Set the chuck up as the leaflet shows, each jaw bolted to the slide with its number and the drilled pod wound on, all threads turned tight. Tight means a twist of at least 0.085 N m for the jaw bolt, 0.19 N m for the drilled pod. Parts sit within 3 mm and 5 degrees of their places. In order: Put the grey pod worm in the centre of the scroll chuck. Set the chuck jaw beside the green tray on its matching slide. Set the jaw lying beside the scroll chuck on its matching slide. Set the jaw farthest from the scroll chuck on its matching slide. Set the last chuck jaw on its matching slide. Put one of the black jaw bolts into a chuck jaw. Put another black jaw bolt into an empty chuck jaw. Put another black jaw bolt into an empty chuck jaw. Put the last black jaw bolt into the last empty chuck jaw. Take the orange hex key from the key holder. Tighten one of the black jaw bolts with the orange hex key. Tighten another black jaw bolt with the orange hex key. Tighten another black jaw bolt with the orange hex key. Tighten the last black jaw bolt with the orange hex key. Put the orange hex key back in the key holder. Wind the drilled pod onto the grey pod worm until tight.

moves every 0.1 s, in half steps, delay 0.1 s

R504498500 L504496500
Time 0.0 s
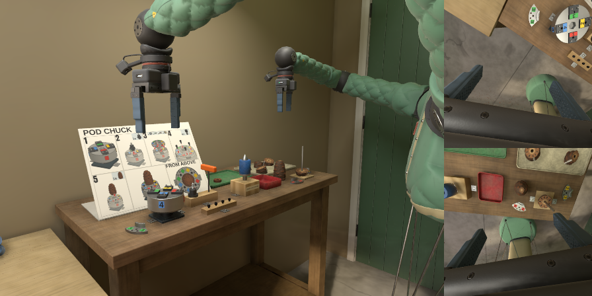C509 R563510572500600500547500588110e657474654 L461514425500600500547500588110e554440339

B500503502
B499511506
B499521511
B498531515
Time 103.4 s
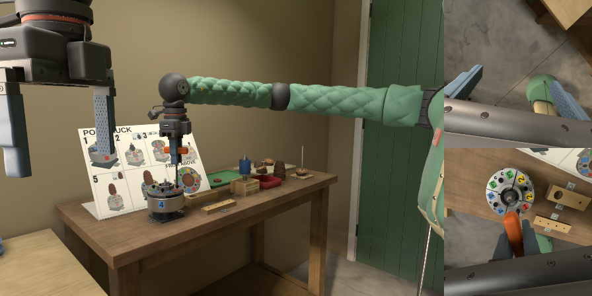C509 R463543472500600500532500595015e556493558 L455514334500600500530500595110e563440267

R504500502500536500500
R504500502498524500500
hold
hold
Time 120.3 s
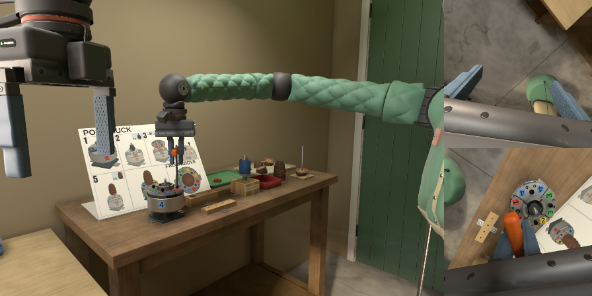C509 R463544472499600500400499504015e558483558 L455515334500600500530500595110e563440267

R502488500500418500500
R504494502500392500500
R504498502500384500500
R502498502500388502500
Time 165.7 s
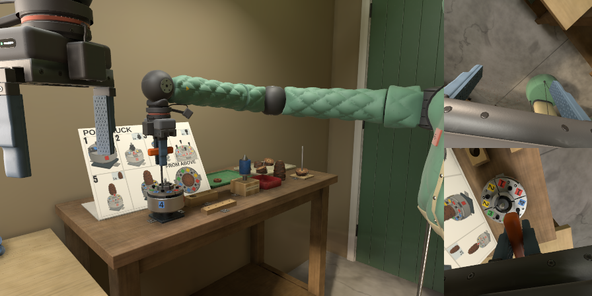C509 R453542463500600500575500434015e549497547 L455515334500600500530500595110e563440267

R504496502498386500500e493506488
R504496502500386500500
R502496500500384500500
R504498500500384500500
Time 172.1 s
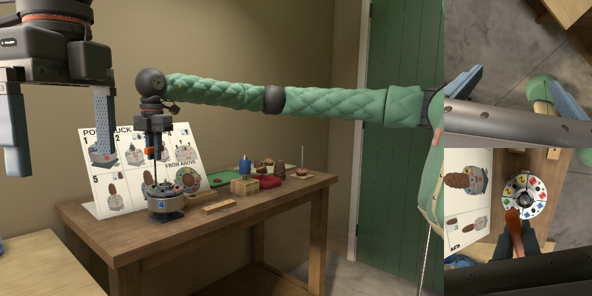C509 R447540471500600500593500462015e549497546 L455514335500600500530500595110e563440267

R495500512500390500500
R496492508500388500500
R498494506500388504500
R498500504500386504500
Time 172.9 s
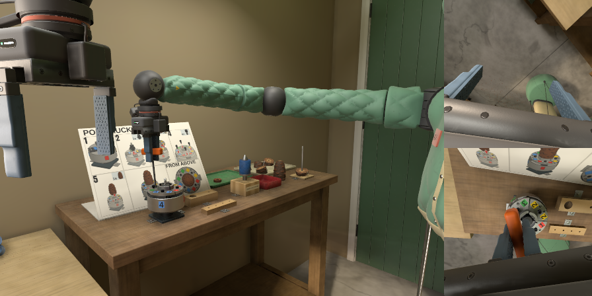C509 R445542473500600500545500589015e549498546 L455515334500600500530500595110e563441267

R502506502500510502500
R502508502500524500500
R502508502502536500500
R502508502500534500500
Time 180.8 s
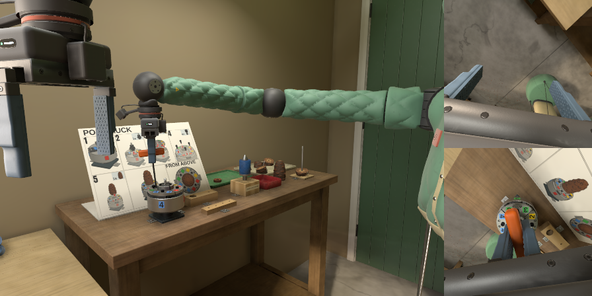C509 R445542473500600501489499599015e548499546 L455515334500600500530500595110e563441268

R504504500498540500500
R504504500498538500500
R504504498498540500500
R504504498498540500500
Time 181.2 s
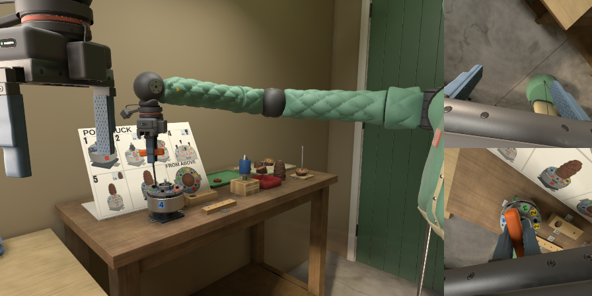C509 R445542473500600501513499599015e548499546 L455514334500600500530500595110e563441267

R504504498498540500500
R504504498496540500500
R504504498496540500500
R504506498496540500500
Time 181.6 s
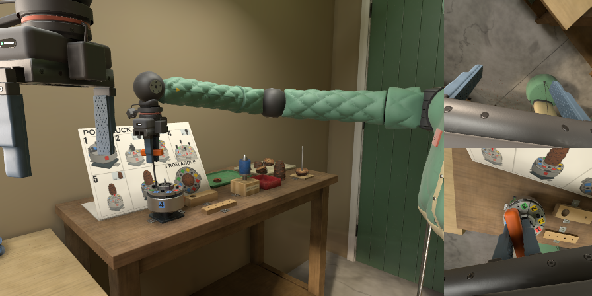C509 R445542473500600501540499592015e548499546 L455514334500600500530500595110e563441267

R502506498498538500500
R502506498496530500500
R502506498496518500500
hold
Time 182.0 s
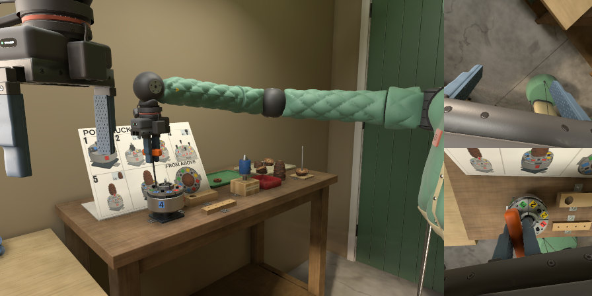C509 R445542473500600501560499580015e548499546 L455514334500600500530500595110e563441267

hold
R504506498498500500508
R506506498
R508506498
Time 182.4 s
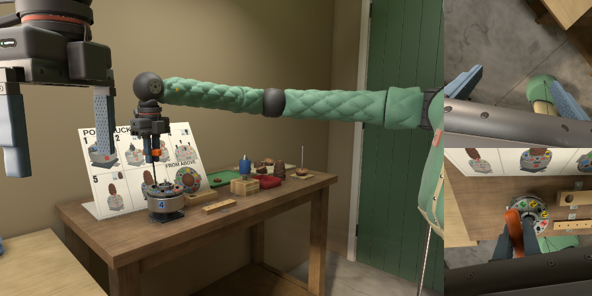C509 R445543473500600501561499579016e548499546 L455514334500600500530500595110e563441267

R510504501498500502508
R510506501
R510506501498500500500
R508508500
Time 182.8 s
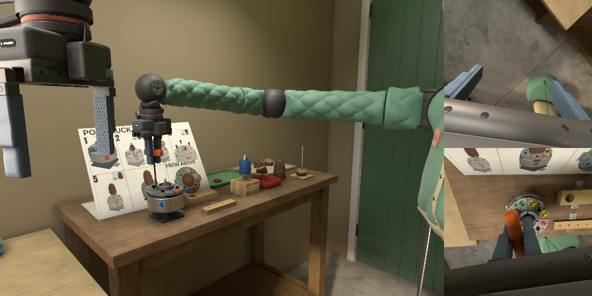C509 R446544473500600500561500579016e549500547 L455514334500600500530500595110e563441267

R506508498500500500508
R504506498
R502504500
hold
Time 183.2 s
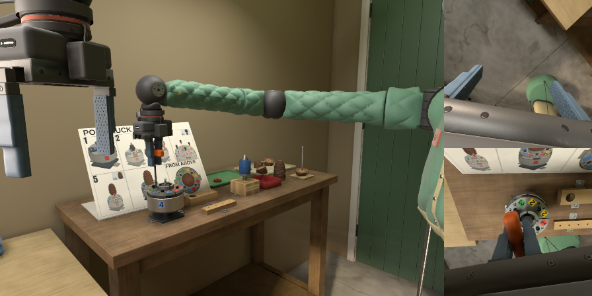C509 R446545473500600500561500579016e549501547 L455515334500600500530500595110e563441267

R504502500
R504502500
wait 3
R504500500498500500490
hold
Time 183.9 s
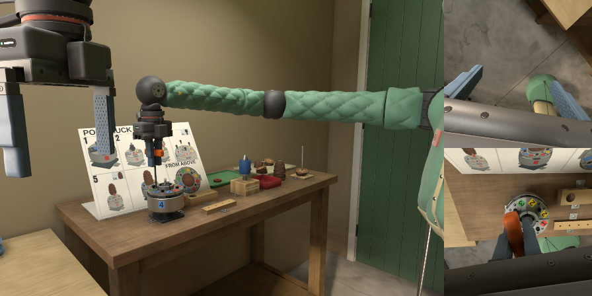C509 R446545473500600500561500579016e549501548 L455514334500600500530500595110e563441267

R502492500
R502482500
R504470500
R502462500500492502500
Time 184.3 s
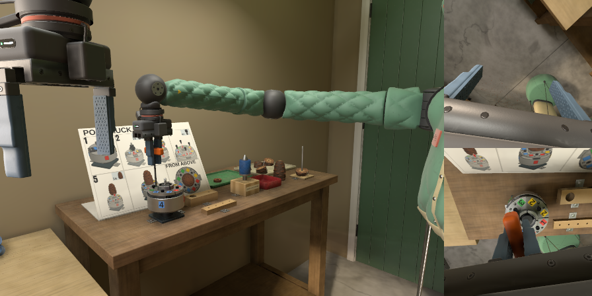C509 R446543473500600500561500579015e549501547 L455515334500600500530500595110e563441267

R496458502500458502500
R490460503500420500500
R494474500500398500500
R498490500500396500500
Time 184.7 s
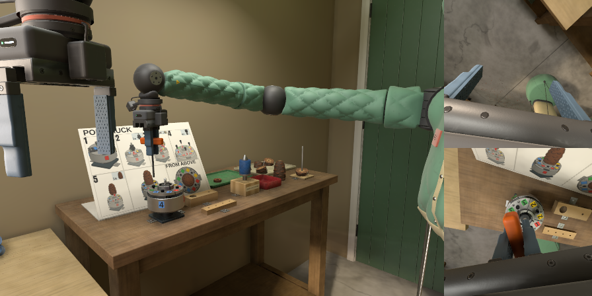C509 R445536473500600500527500596015e549497546 L455514334500600500530500595110e563441267

R502498502500396500500
R504496502500400500500
R504496502500436502500
hold
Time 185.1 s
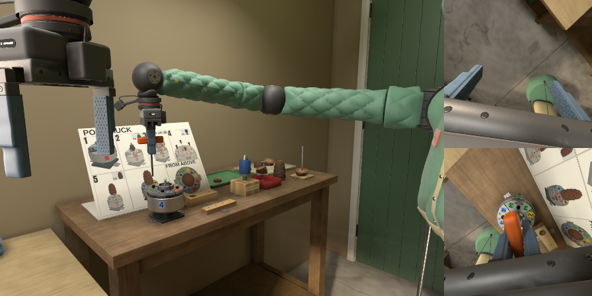C509 R445536473500600500456500590015e548497546 L455514335500600500530500595110e563441267

R502498502500496500500
hold
hold
R506508502
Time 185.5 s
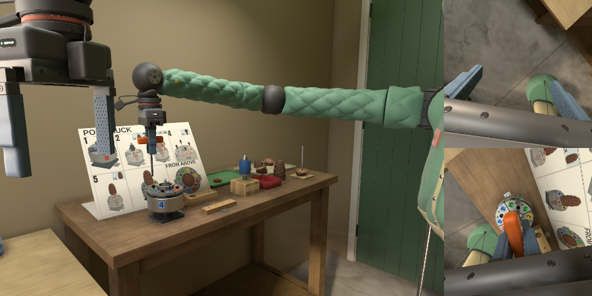C509 R444536473500600500454500589015e548497545 L455515334500600500530500595110e563441267

R508518502
R506524502
R504522502
R504518500
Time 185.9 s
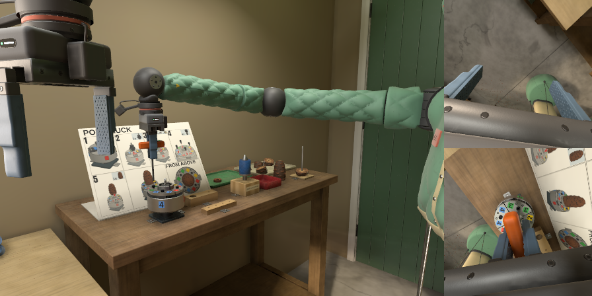C509 R445541473500600500454500589015e548499546 L455514335500600500530500595110e563441267

R504512500
R502506500500506500500
R502504502500512500500
R504502502500524500500
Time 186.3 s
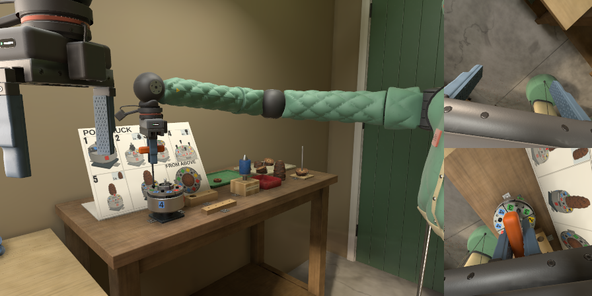C509 R445543472500600500457500590015e548500546 L455515334500600500530500595110e563441267

R504500502500534500500
R504496502500538500500
R504496500500538500500
R504496500500538500500
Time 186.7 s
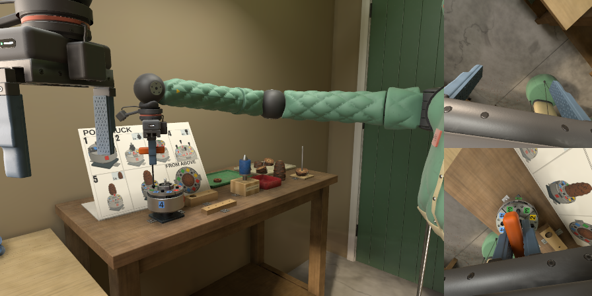C509 R445544473500600500479500598015e549501546 L455515334500600500530500595110e563441267

R502496500500538500500e489498481
R502496500500538500500
R502496500500540500500
R504496502498540500500
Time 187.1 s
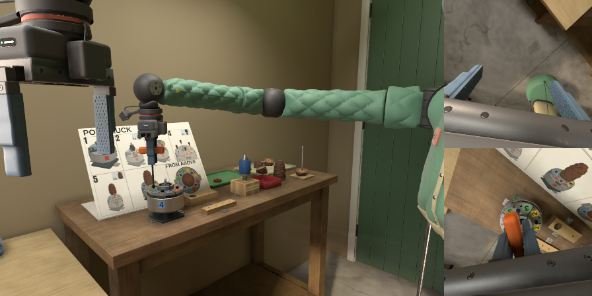C509 R445544472500600501506499600015e548499546 L455514334500600500530500595110e563440267

R502496502498538500500
R502496502498538500500
R502496500500538500500
R504496500500540502500
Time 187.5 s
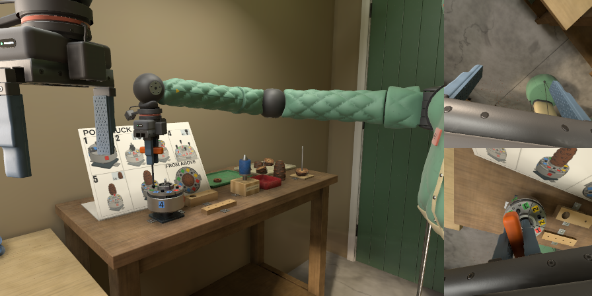C509 R445544472500600500534500594015e548500546 L455515334500600500530500595110e563440267

R504496500500538502500
R502498502500540500500
R502498502498536500500
R502498502500522500500
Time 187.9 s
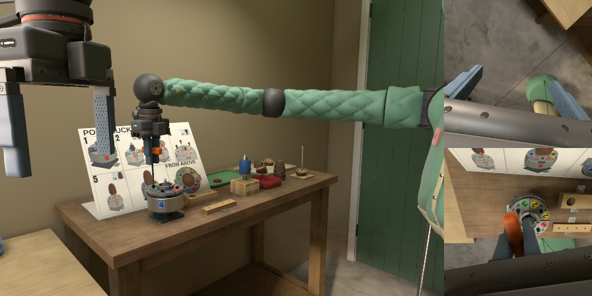C509 R445544472500600500558500581015e548500546 L455514334500600500530500595110e563440267

hold
hold
hold
R504496502498546500500
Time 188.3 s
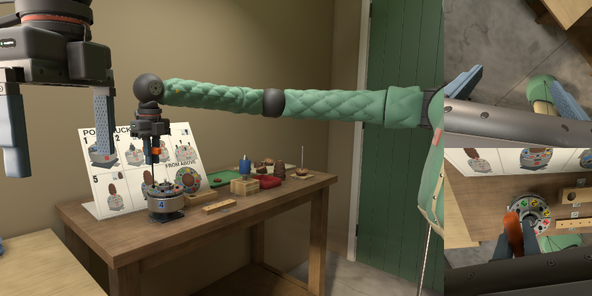C509 R445544472500600500564500577015e548500546 L455515334500600500530500595110e563440267

R504496502500590502500
R502496502500610500500
R502494502500612500500
R502494502500614500500
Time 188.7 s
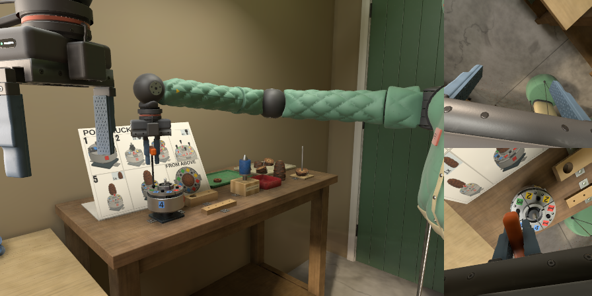C509 R445544472500600500598500518015e548500546 L455515334500600500530500595110e563440267

R502496502500614500500
R502496502500614500500
R502496502500614500500
R504496502500616500500
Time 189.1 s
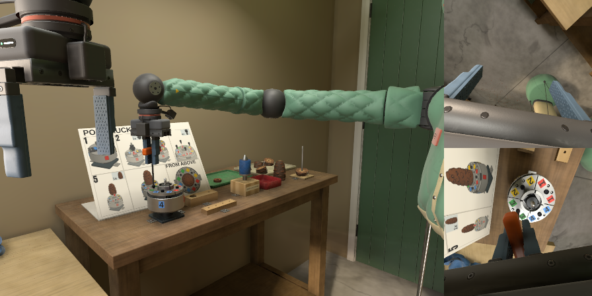C509 R444544473500600500586500449015e548500546 L455514334500600500530500595110e563440267

R504496502500612500500
R504496502500614500500
R504496502500614500500
R504496502500614500500
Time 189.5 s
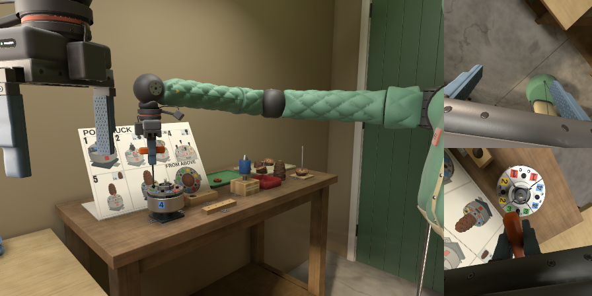C509 R445544473499600500524500403015e549500546 L455515334500600500530500595110e563440267

R504496502500616500500
R504496502500612498500
R504496502500612498500
R504496502500614500500
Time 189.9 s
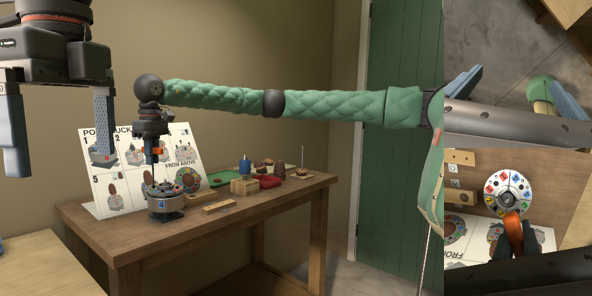C509 R445544473500600500447500415015e549500547 L455515334500600500530500595110e563440267

R504496502500616500500
R504496502500616500500
R504496502500614500500
R504494502500606500500
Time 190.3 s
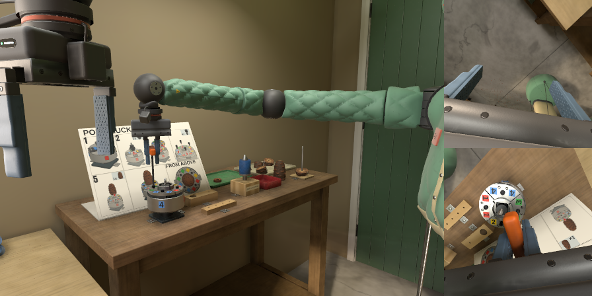C509 R445544473500600500402500481015e549500547 L455514334500600500530500595110e563440267

R504490502500566500500
R504484502500514500500
R502484502500456500500
R502490502500412500500
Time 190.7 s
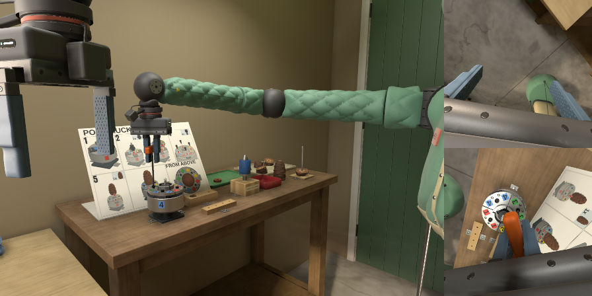C509 R445542473500600500401500514015e549500547 L455515334500600500530500595110e563440267

R502496502500390500500
R502498502500384500500
R502498500500388500500
R502496500500386500500
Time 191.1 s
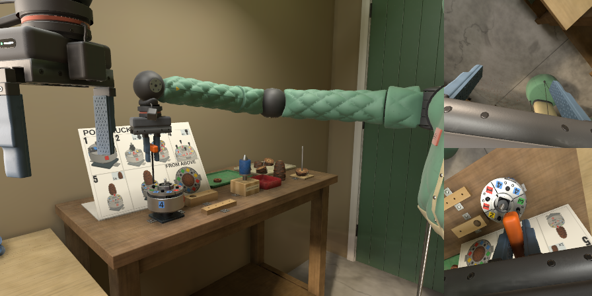C509 R445542473500600500419500441015e548499546 L455515334500600500530500595110e563440267

R502496500500388500500
R502496502500386500500
R504496500500386500500
R504496500498384500500
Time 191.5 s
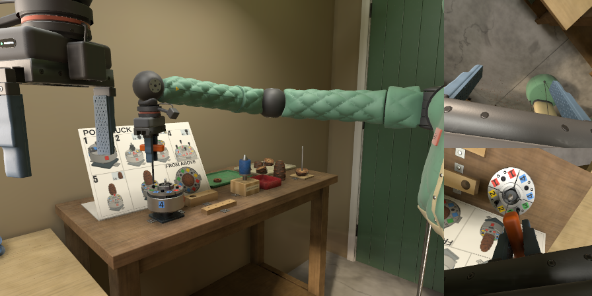C509 R444542473500600500486500401015e548499546 L455514334500600500530500595110e563440267

R504496500498384500500
R502498502500384500500
R502496502500386500500
R504496500500386500500
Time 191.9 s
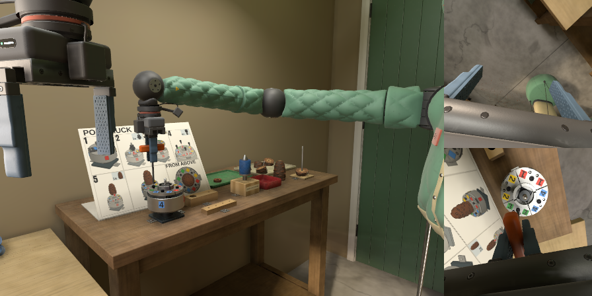C509 R444542473500600500571500429015e548499546 L455514334500600500530500595110e563440267

R504496500500386500500
R504496500500388500500
R504496502500386500500
R504496502498386500500
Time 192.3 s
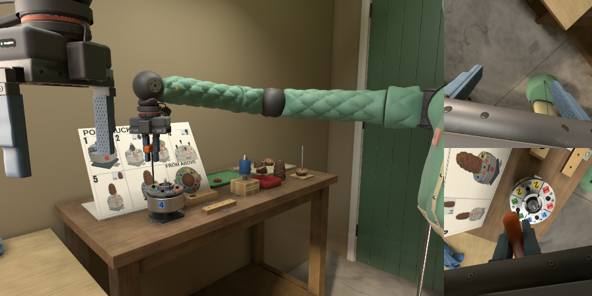C509 R445542472500600500600500503015e548499546 L455515334500600500530500595110e563440267

R504498502498386500500
R504498502500386500500
R504496502500386500500
R504496502500386500500
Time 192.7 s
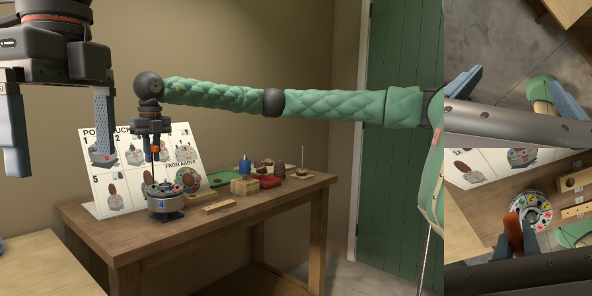C509 R445542473500600500575500567015e548499546 L455514334500600500530500595110e563440267

R504496502500384500500
R504496502500386500500
R504496502500386500500
R502496502500386500500
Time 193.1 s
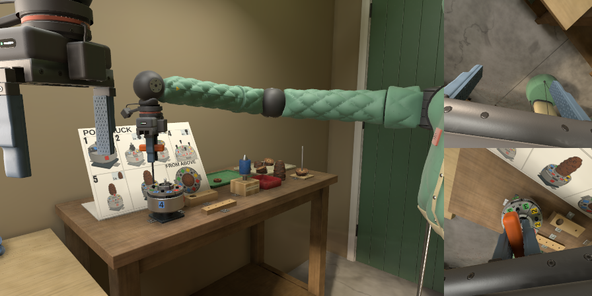C509 R445542473500600500502500600015e548499546 L455515334500600500530500595110e563440267

R502502502500424500500
R502508502500484500500
R504510502500516502500
hold
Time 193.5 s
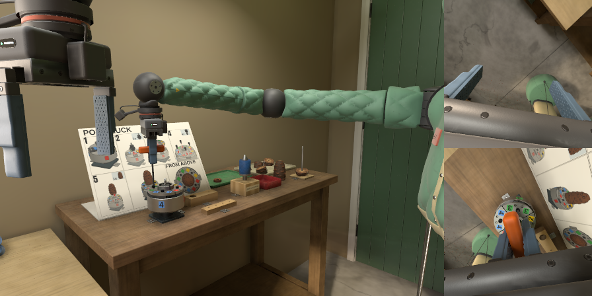C509 R445543473500600500466500594015e549500546 L455515334500600500530500595110e563440267

hold
R502496502500508500500
R502496500500546500500
R502496500500588500500
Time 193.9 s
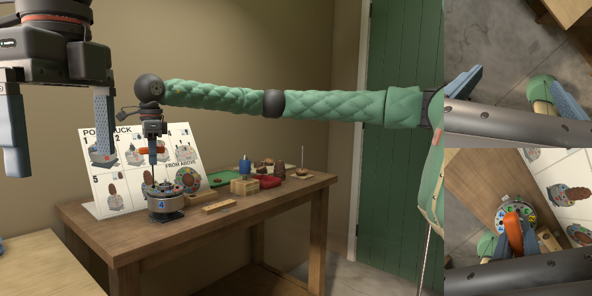C509 R445544473500600500479500598015e549500547 L455514334500600500530500595110e563440267

R502496500500612500500
R502496500498618500500
R502496502500616502500
R502496502500616502500
